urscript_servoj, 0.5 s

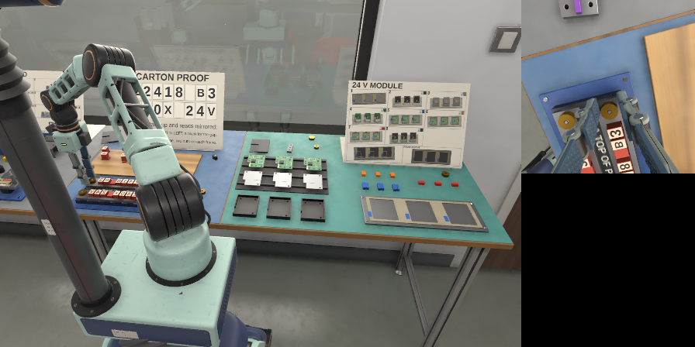R joints -35 56 25 70 -25 59 -28, 437 470 46, 0 0 -100, 100 1 0, 29. Torso joints 337. Base. Camera -451 -235 746, 80 10 -59, 11 -99 -2
servoj([-0.6121, 0.9794, 0.4444, 1.2188, -0.4299, 1.0340, -0.4802])
rq_move(202)
set_torso([0.337])
set_base([0.000, 0.000, 0.0000])

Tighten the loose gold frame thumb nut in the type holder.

servoj([-0.5384, 0.9732, 0.5429, 1.2901, -0.5289, 1.0128, -0.7868])
set_torso([0.338])
set_base([0.000, 0.000, 0.0002])
